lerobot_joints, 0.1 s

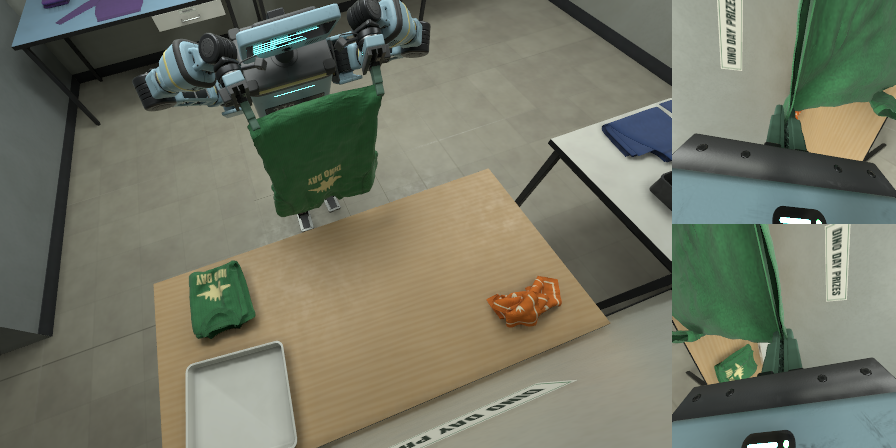R joints 162 38 -89 94 -97 77 -39, 576 -170 574, 84 13 -53, 52 7 85, 3. L joints 149 36 -70 94 -107 89 -41, 579 175 571, 84 -11 -53, -52 7 -85, 3. Torso joints 393. Base. Camera 1233 -133 1131, -48 10 -87, 33 94 -7
{"right_j1.pos": 162.2, "right_j2.pos": 38.1, "right_j3.pos": -88.9, "right_j4.pos": 93.8, "right_j5.pos": -96.8, "right_j6.pos": 77.4, "right_j7.pos": -38.7, "right_grip.pos": 3, "left_j1.pos": 148.6, "left_j2.pos": 36.5, "left_j3.pos": -70.2, "left_j4.pos": 94.1, "left_j5.pos": -107.5, "left_j6.pos": 88.8, "left_j7.pos": -41.0, "left_grip.pos": 2, "t1.pos": 392.9, "forward.pos": 0.0, "left.pos": 0.0, "turn_left.pos": 0.0}

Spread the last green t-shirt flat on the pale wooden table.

{"right_j1.pos": 161.9, "right_j2.pos": 37.9, "right_j3.pos": -89.0, "right_j4.pos": 93.3, "right_j5.pos": -96.9, "right_j6.pos": 77.2, "right_j7.pos": -39.0, "right_grip.pos": 4, "left_j1.pos": 148.4, "left_j2.pos": 36.3, "left_j3.pos": -70.4, "left_j4.pos": 93.6, "left_j5.pos": -107.6, "left_j6.pos": 88.6, "left_j7.pos": -41.2, "left_grip.pos": 0, "t1.pos": 392.9, "forward.pos": -22.2, "left.pos": 0.8, "turn_left.pos": -0.1}
